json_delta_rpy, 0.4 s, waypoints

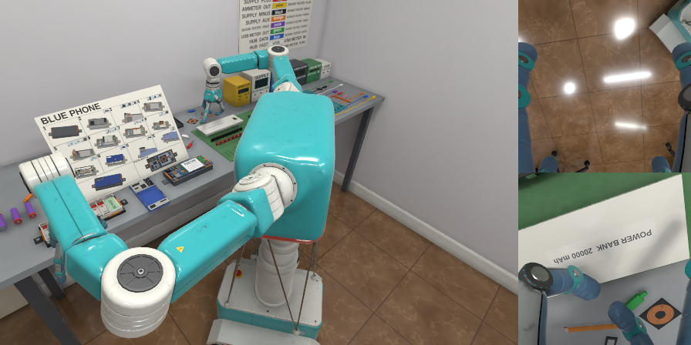R 396 -444 70, 1 0 -100, 98 -17 1, 14, tips 0 -14 111, 92 0 112, 0 14 111, -96 0 108. L 422 412 156, 0 0 -100, 0 -100 0, 126, tips 0 73 123, 73 0 123, 0 -73 123, -73 0 123. Base. Camera -10 762 729, 11 -78 -62, -98 -19 6

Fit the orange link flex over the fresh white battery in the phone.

{"right": {"position": {"x": 12.6, "y": -83.2, "z": -13.5}, "rotation": {"roll": 0.0, "pitch": -0.1, "yaw": -24.9}, "thumb": {"thumb_x": 0.0, "thumb_y": 0.4, "thumb_z": -0.3}, "index": {"index_x": 3.9, "index_y": 0.0, "index_z": -3.9}, "middle": {"middle_x": 0.0, "middle_y": 0.3, "middle_z": 0.2}, "ring": {"ring_x": -0.1, "ring_y": 0.0, "ring_z": 0.2}}, "left": {"position": {"x": 0.6, "y": 0.0, "z": -0.3}}, "base": {"forward": 0.8, "left": 0.0, "turn_left": 0.0}}
